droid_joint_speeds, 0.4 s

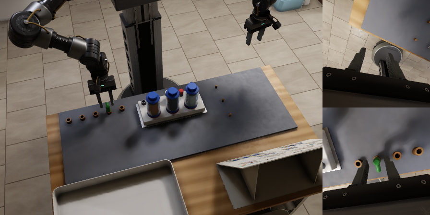R joints 91 52 -125 126 -56 -36 -18, 434 -343 81, 31 -4 -95, -10 -99 1, 37. L joints 114 51 -124 121 -70 5 -18, 442 356 210, 0 0 -100, 10 -99 0, 50. Torso joints 847. Base. Camera 1322 -400 1200, -56 19 -81, 36 93 -3

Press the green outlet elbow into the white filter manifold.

[-0.18, -0.02, 0.01, -0.13, 0.17, -0.09, -0.16, 0.66, 0.00, 0.00, 0.00, 0.01, 0.00, 0.00, 0.01, 0.55, 0.000, 0.000, 0.000, 0.000]
